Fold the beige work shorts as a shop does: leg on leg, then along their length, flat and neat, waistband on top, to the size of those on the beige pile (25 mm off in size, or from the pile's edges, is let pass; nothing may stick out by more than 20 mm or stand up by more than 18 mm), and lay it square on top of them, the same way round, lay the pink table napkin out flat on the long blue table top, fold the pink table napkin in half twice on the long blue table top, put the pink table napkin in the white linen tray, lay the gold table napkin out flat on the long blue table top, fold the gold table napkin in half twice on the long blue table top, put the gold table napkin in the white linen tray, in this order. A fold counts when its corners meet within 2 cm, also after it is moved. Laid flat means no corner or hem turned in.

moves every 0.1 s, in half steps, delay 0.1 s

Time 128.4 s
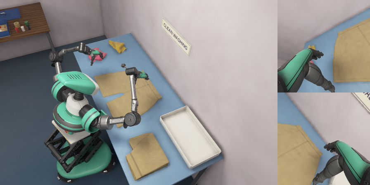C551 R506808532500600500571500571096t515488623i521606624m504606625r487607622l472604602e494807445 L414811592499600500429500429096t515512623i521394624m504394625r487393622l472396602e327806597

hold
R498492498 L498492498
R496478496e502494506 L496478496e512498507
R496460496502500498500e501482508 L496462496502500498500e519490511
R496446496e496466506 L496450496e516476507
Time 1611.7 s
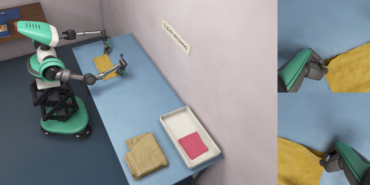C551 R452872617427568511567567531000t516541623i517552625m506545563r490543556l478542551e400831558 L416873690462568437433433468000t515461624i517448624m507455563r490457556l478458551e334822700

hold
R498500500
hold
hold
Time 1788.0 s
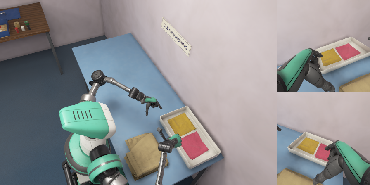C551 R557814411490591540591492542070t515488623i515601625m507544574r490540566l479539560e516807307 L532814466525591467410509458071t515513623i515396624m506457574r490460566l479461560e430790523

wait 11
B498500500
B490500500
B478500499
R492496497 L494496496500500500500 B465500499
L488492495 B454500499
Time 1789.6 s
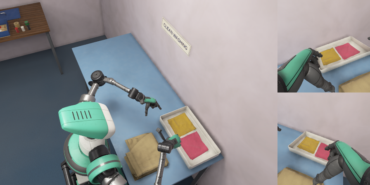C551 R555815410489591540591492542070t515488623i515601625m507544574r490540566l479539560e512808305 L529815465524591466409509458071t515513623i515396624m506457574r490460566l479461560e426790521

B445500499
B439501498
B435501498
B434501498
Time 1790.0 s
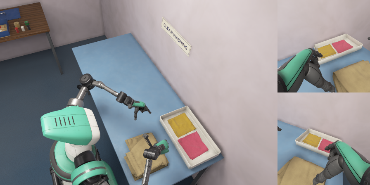C551 R534814399490591540591492541070t515488623i515601625m507544574r490540566l479539560e492807295 L508814454524591466409509459071t515513623i515396624m506457574r490460566l479461560e407790511

B435500499
B439500498
B444500498
B452501499
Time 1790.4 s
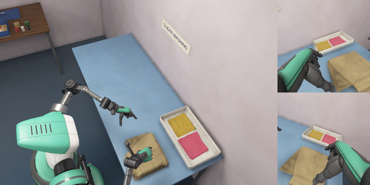C551 R508814387491591540591491541070t515488623i515601625m507544574r490540566l479539560e466807283 L483814442524591466409509459071t515513623i515396624m506457574r490460566l479461560e383790500

B462500500
B474500499
B487500499
hold
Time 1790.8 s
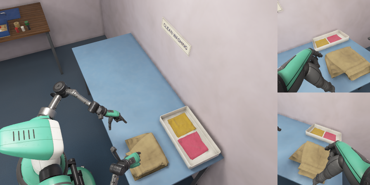C551 R492813379491591540591491540070t515488623i515601625m507544574r490540566l479539560e451807276 L468814435524591466409509459071t515513623i515396624m506457574r490460566l479461560e368790493

L508504503
hold
hold
hold
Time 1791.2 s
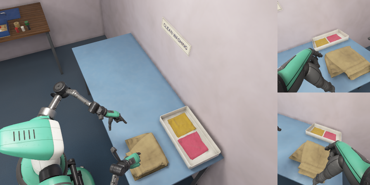C551 R493814380490591540591492540070t515488623i515601625m507544574r490540566l479539560e450808276 L469815435524591466409509459071t515513623i515396624m506457574r490460566l479461560e367790493

hold
hold
hold
hold
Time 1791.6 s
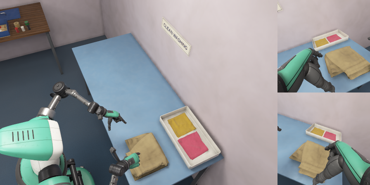C551 R493814379491591540591491540070t515488623i515601625m507544574r490540566l479539560e450807276 L468814435524591466409509460071t515513623i515396624m506457574r490460566l479461560e367790493

hold
hold
hold
hold
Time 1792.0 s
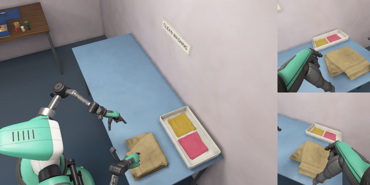C551 R493814379491591540591491540070t515488623i515601625m507544574r490540566l479539560e450807276 L468814435524591466409509460071t515513623i515396624m506457574r490460566l479461560e367790493

hold
hold
hold
hold
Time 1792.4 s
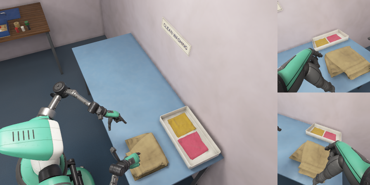C551 R493814379491591540591492540070t515488623i515601625m507544574r490540566l479539560e450807276 L468814435524591466409509460071t515513623i515396624m506457574r490460566l479461560e367790493

hold
hold
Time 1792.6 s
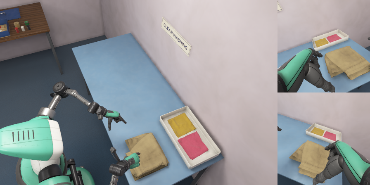C551 R493814379491591540591491540070t515488623i515601625m507544574r490540566l479539560e450807276 L468814435524591466409509460071t515513623i515396624m506457574r490460566l479461560e367790493

hold
hold
hold
hold
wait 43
done
